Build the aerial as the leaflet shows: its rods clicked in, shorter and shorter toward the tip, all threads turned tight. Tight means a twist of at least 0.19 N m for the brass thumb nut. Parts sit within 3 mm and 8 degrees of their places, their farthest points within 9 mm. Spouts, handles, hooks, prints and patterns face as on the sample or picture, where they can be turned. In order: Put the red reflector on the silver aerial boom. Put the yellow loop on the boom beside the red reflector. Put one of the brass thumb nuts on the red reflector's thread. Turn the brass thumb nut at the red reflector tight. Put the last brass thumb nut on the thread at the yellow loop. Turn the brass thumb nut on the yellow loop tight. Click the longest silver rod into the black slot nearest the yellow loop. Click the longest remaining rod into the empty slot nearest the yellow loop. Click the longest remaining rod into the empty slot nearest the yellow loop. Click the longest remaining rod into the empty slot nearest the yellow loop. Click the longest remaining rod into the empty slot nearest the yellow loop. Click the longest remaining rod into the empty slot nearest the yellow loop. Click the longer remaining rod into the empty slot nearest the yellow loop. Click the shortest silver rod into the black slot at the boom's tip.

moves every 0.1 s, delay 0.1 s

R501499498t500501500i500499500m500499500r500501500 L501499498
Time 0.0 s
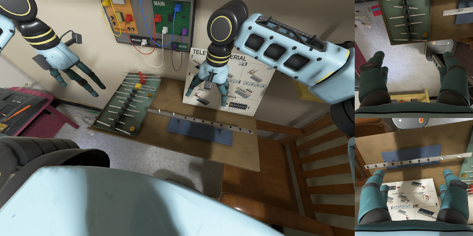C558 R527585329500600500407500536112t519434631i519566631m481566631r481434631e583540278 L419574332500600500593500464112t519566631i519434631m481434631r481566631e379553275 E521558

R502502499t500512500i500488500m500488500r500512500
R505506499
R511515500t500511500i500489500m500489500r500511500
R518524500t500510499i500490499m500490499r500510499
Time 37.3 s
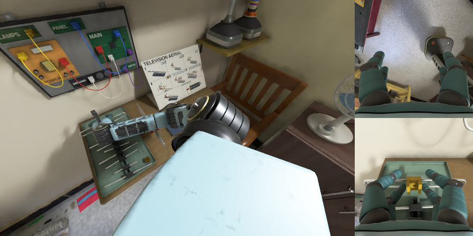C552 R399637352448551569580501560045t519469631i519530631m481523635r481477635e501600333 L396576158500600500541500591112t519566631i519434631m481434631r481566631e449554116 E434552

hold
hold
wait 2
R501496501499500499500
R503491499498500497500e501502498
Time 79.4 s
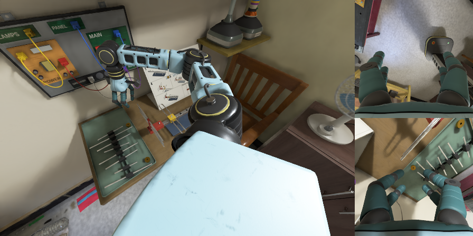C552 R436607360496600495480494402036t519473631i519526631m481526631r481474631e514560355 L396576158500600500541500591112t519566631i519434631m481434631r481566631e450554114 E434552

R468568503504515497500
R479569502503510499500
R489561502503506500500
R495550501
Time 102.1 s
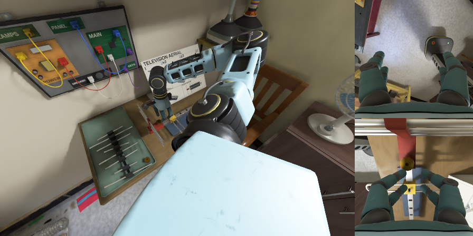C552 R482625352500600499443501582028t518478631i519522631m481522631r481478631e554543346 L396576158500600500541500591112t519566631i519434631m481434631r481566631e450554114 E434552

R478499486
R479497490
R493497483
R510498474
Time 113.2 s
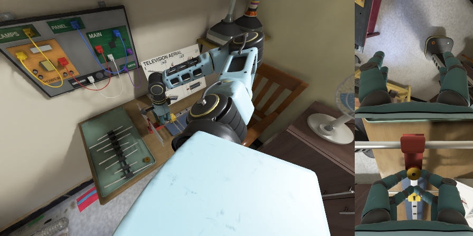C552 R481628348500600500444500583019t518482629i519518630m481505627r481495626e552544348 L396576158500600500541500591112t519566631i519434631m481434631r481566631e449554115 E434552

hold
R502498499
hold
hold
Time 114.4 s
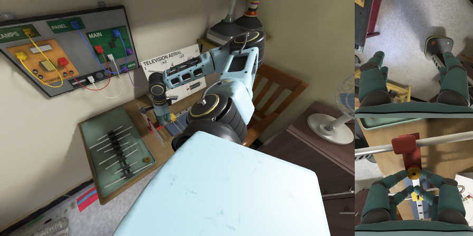C552 R481627347500600500455500589024t518480630i519521631m481507627r481493627e552544347 L396576158500600500541500591112t519566631i519434631m481434631r481566631e449554115 E434552

Rt501493501i500507500m500516503r500485503
Rt501498501i500503500m500514503r500486503
Rm500509502r500491502
Rt500501500
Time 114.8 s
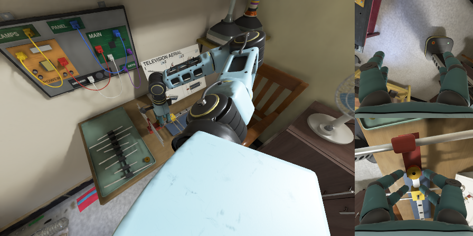C552 R481627347500600500455500589038t519473631i519527631m481521630r481479629e552544347 L396576158500600500541500591112t519566631i519434631m481434631r481566631e449554115 E434552

Rm500503501r500497501
hold
R501499500
R501498500
R501496500
R501492499
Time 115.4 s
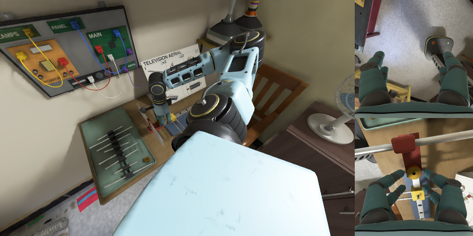C552 R481627347500600500455500589036t519474631i519527631m481526631r481474631e552544347 L396576158500600500541500591112t519566631i519434631m481434631r481566631e449554115 E434552

R501488499
R501483500
R501481500
R501483499
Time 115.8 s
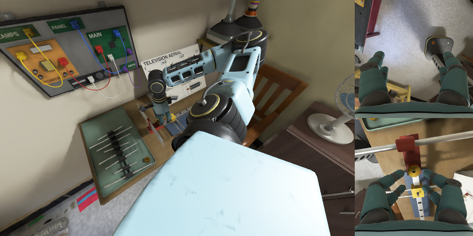C552 R481624347500600500455500589036t519474631i519526631m481526631r481474631e553543347 L396576158500600500541500591112t519566631i519434631m481434631r481566631e449554115 E434552

R500488500
R501493500
hold
hold
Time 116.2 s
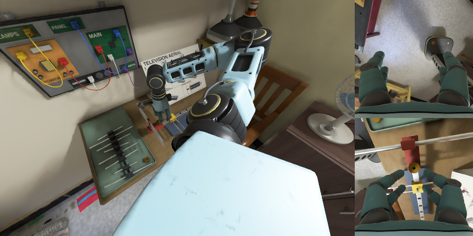C552 R481620347500600500455500589036t519474631i519526631m481526631r481474631e554542346 L396576158500600500541500591112t519566631i519434631m481434631r481566631e449554115 E434552

hold
hold
R501495499t500504500i500496500m500495500r500504500
R500488498500498500500
R498477495500494500500i500496500m500495500r500504500
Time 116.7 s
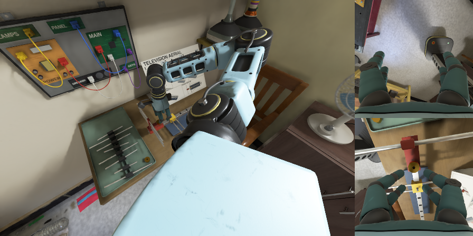C552 R481619347500600500455500589035t519474631i519526631m481525631r481474631e554542346 L396576158500600500541500591112t519566631i519434631m481434631r481566631e449554115 E434552

R496468490500488500500t500504500i500496500m500495500r500504500
R493460484500480500500i500496500r500504500
R491457477500473500500t500504500i500496500r500504500
R488458473500467500500t500506498i500489497m500489496r500511497
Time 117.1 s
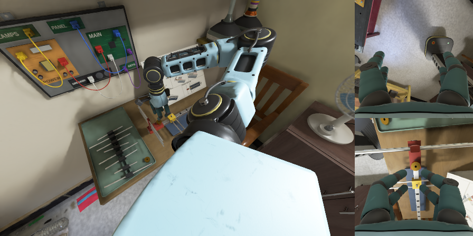C552 R480610345500600500446500584025t519480631i519521631m481519631r481479631e555541345 L396576158500600500541500591112t519566631i519434631m481434631r481566631e449554115 E434552

R487463469500463500500t500502500i500498500m500499500r500501500
R486469468500460500500t500507498i500488496m500487496r500512496
R486475466500459500500t500497501i500502501m500503501r500498501
R485482466500459500500t500498501i500504501m500505501r500496501
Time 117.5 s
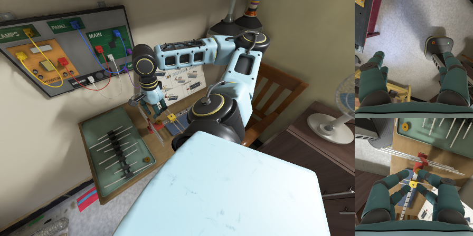C552 R475598336499600500419499558014t519484630i519514630m481513630r481486630e551544348 L396576158500600500541500591112t519566631i519434631m481434631r481566631e449554115 E434552

R486488465500459499500
R486496466500459499500t500499501
R486504466500459500500m500502501r500498501
R486514466499459500500
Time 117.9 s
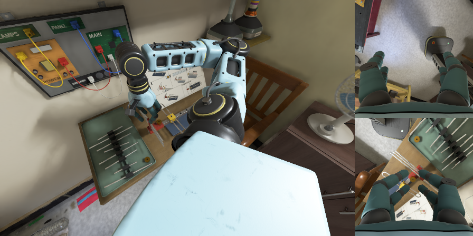C552 R471594325500600500402500517019t519482631i519517630m481517630r481483630e541550353 L396576158500600500541500591112t519566631i519434631m481434631r481566631e449554115 E434552

R487525466499460500500i500500501
R488539467499462500500
R490552469499465500500
R492563474500470501500
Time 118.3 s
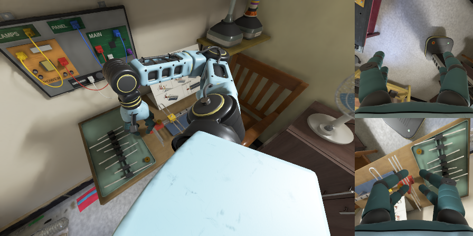C552 R466600315501600500403501474020t519482631i519518631m481518631r481482631e529558355 L396576158500600500541500591112t519566631i519434631m481434631r481566631e449554115 E434552

R494571479500476501500
R496573485500483501500
R498570490500488501500
R500559494
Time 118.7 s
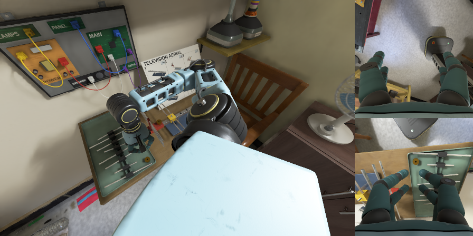C552 R463621308501600500415501447020t519482631i519518631m481518631r481482631e523568354 L396576158500600500541500591112t519566631i519434631m481434631r481566631e450554115 E434552

R501548497500496501500
R502536499
R502527500
R501517500
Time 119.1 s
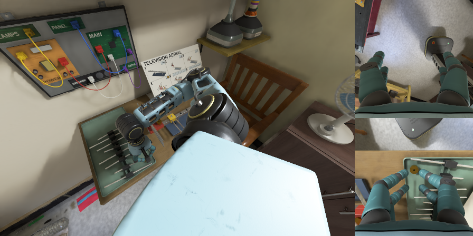C552 R463638306500600500419500442020t519482631i519518631m481518631r481482631e523574352 L396576158500600500541500591112t519566631i519434631m481434631r481566631e450554115 E434552

hold
R501503500
hold
hold
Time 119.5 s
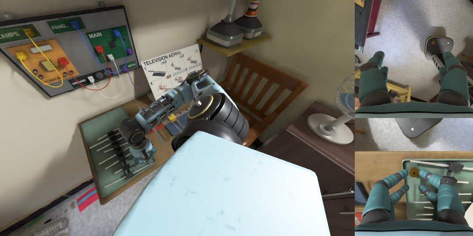C552 R463642306500600500419500442020t519482631i519518631m481518631r481482631e523576352 L396576158500600500541500591112t519566631i519434631m481434631r481566631e450554115 E434552

hold
R501504500t500503499i500495498m500495498r500504498
R500509500t500510496i500484494m500484494r500516494
R500517500t500504499i500493498m500493498r500507498
R500522500t500510496i500483493m500484493r500516493
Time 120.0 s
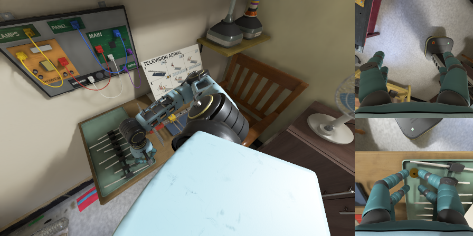C552 R463643306500600500419500442012t519485630i519513630m481514630r481486630e523576352 L396576158500600500541500591112t519566631i519434631m481434631r481566631e449554115 E434552

R500524500t500500501i500499501m500500501r500500501e496507497
R500523500t500496502i500508503m500507503r500493503e496505498
R501517500500500500500m500509504r500492504e496504498
R501512501
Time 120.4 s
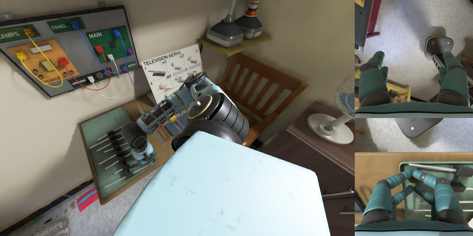C552 R462651306500600500419500442001t519489629i519507628m481508628r481491628e522578351 L396576158500600500541500591112t519566631i519434631m481434631r481566631e450554115 E434552

hold
R501503500
hold
hold
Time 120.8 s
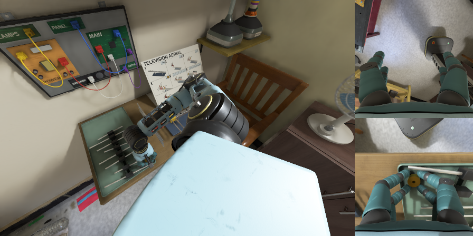C552 R462654306500600500419500442013t519485631i519514631m481515631r481486631e521579350 L396576158500600500541500591112t519566631i519434631m481434631r481566631e450554115 E434552

R501500500
hold
Rt500504500i500496500m500495500r500505500
hold
Rt500504500m500495500
Rt500504500i500496500m500495500r500505500
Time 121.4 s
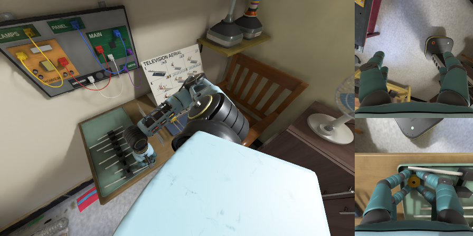C552 R462654306500600500419500442007t519489631i519512631m481511631r481489631e521579350 L396576158500600500541500591112t519566631i519434631m481434631r481566631e450554115 E434552

Rt500504500i500496500m500495500r500505500
Rt500504500i500496500m500495500r500505500
Rt500499500i500496500m500500499r500504500
Rt500499500i500495500m500500499
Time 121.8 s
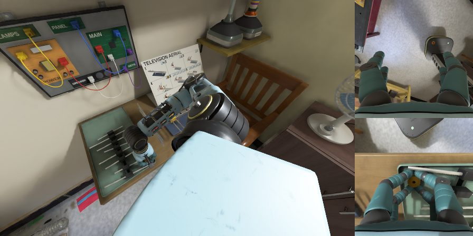C552 R462654306500600500419500442001t519492631i519509631m481508632r481492632e521579350 L396576158500600500541500591112t519566631i519434631m481434631r481566631e450554115 E434552

Rt500503499i500497499m500495498r500505498
Rt500508497i500493496m500488495r500509495
Rt500511496i500488494m500483493r500514493
Ri500487493r500515492
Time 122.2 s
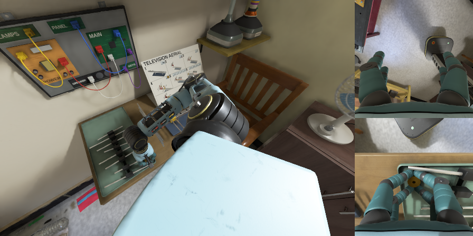C552 R462654306500600500419500442000t519493631i519507631m481507631r481494631e521579350 L396576158500600500541500591112t519566631i519434631m481434631r481566631e450554115 E434552

Rt500508496m500485493
Ri500487493m500485493
hold
hold
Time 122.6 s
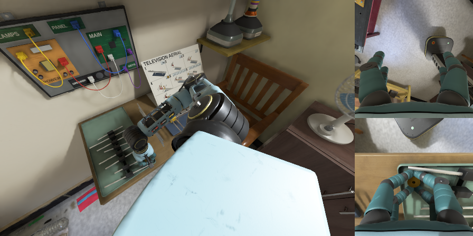C552 R462654306500600500419500442000t519494630i519506630m481506631r481494631e521579350 L396576158500600500541500591112t519566631i519434631m481434631r481566631e450554115 E434552

R501495500t499508497
R501488500
R501476500
R501464501
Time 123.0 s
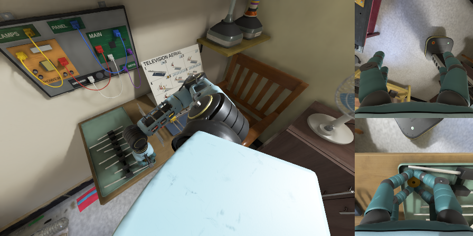C552 R462652306500600500419500442000t519495630i519506630m481506631r481494631e522579351 L396576158500600500541500591112t519566631i519434631m481434631r481566631e450554115 E434552

R501449502500501500500
R502437504500503500500
R505428509500507500500
R508424514500512500500
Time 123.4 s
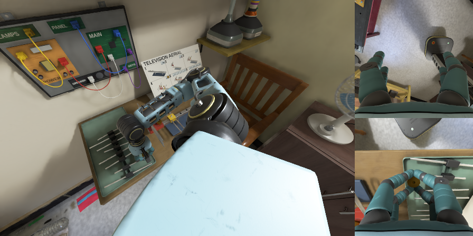C552 R462636307500600500417500444000t519495630i519506630m481506631r481494631e523574353 L396576158500600500541500591112t519566631i519434631m481434631r481566631e450554115 E434552

R511425521500518499500
R515430528500524499500
R518439535500530499500
R521450539500534500500
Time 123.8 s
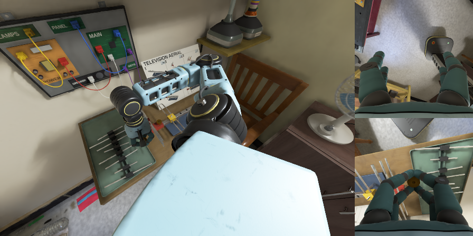C552 R466613314500600500408500461000t519495630i519506630m481506631r481494631e529563355 L396576158500600500541500591112t519566631i519434631m481434631r481566631e450554115 E434552

R524463543500537500500
R525474544500539500500
R526484545500540500500
R527492545500540499500
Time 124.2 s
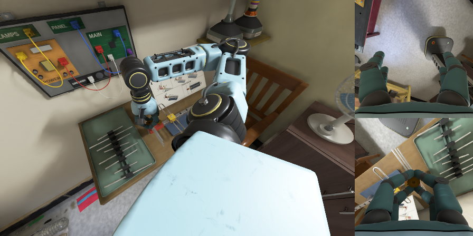C552 R473602327500600500400500499000t519495630i519506630m481506631r481494631e543549352 L396576158500600500541500591112t519566631i519434631m481434631r481566631e449554115 E434552

R528501545500540499500e539472476
R529508543500540499500e533478477
R530515542501540500500
R530522540501539500500
